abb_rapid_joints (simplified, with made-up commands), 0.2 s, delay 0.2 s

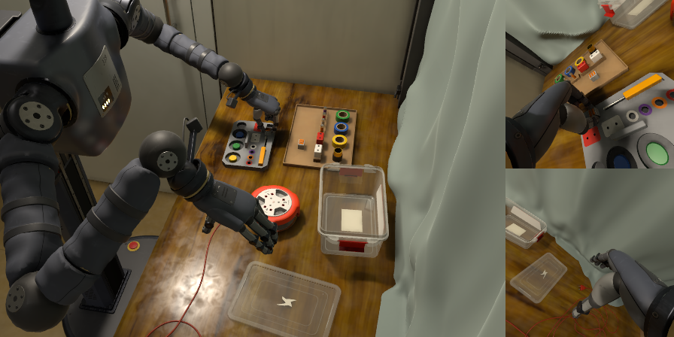R joints 49 61 -23 123 62 -98 40, 490 -312 383, 0 0 -100, 100 0 0, 96, tips 15 -12 123, 21 106 124, 4 106 125, -13 107 122, -28 104 102. L joints -16 52 -11 112 21 -46 37, 425 360 35, 4 0 -100, -100 -3 -4, 6, tips 16 -31 124, 16 -60 126, 6 -45 62, -10 -43 56, -22 -42 50. Torso joints 745. Base. Camera 646 -854 1123, -16 68 -72, 98 19 -4
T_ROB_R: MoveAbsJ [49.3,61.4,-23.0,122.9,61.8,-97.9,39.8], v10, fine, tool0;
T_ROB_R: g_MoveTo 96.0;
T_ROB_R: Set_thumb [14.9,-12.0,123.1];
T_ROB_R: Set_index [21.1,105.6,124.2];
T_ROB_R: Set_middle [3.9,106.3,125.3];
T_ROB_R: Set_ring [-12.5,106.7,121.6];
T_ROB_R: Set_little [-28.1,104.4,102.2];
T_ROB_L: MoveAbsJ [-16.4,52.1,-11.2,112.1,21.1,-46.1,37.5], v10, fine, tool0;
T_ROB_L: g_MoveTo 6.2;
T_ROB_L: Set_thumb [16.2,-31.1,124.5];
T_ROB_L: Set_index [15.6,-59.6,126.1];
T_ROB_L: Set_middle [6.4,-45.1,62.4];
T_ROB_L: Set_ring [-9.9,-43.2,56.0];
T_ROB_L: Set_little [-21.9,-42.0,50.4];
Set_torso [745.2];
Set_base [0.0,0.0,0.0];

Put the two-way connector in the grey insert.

T_ROB_L: MoveAbsJ [-16.3,51.8,-11.5,111.6,20.8,-45.8,37.4], v10, fine, tool0;
T_ROB_L: g_MoveTo 0.0;
T_ROB_L: Set_thumb [17.1,-43.2,121.5];
T_ROB_L: Set_index [17.6,-47.7,122.1];
T_ROB_L: Set_middle [6.4,-45.1,62.3];
T_ROB_L: Set_ring [-10.0,-43.0,55.9];
T_ROB_L: Set_little [-21.6,-42.0,50.3];
